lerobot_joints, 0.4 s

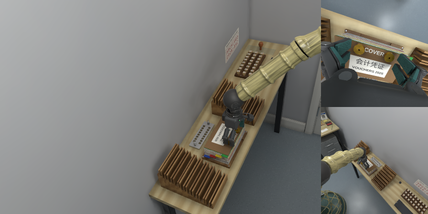R joints 143 14 23 102 -32 -51 33, 742 -139 104, 0 0 -100, 1 100 0, 112. Torso joints 458. Base. Camera 367 791 1317, 46 -55 -70, -85 -49 -17
{"j1.pos": 143.4, "j2.pos": 14.2, "j3.pos": 22.8, "j4.pos": 102.3, "j5.pos": -31.9, "j6.pos": -50.9, "j7.pos": 32.9, "grip.pos": 100, "t1.pos": 457.5, "forward.pos": 0.0, "left.pos": 0.0, "turn_left.pos": 0.0}

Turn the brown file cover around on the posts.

{"j1.pos": 142.2, "j2.pos": 13.6, "j3.pos": 22.2, "j4.pos": 102.8, "j5.pos": -32.3, "j6.pos": -48.8, "j7.pos": 33.2, "grip.pos": 100, "t1.pos": 457.5, "forward.pos": -0.1, "left.pos": 0.0, "turn_left.pos": 0.0}
